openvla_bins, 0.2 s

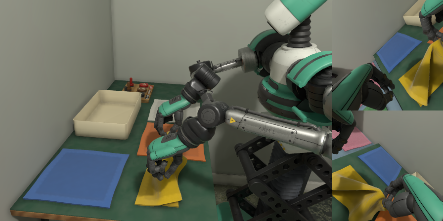R 8 78 812, -6 89 45, -99 -2 -10, 0, tips 16 43 122, 22 59 126, 5 58 125, -10 43 56, -22 42 51. L -7 160 638, -5 90 44, 97 15 -21, 0, tips 15 -37 122, 25 -52 126, 5 -51 126, -10 -41 66, -21 -39 59. Base. Camera 557, 4 -90 -44

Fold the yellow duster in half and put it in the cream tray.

120 128 127 128 128 128 0 128 128 128 128 128 128 128 128 128 128 128 128 128 128 128 120 128 127 128 128 128 0 128 128 128 128 128 128 128 128 128 128 128 128 128 128 128 119 127 128
